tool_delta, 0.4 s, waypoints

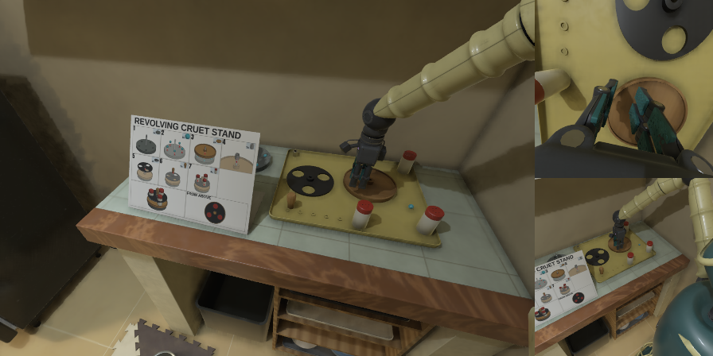R 303 520 623, -1 100 1, 30 -1 95, 32. Base. Camera 596, 0 64 77, 100 0 0

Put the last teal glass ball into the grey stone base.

R337488514500499503500 B500500500
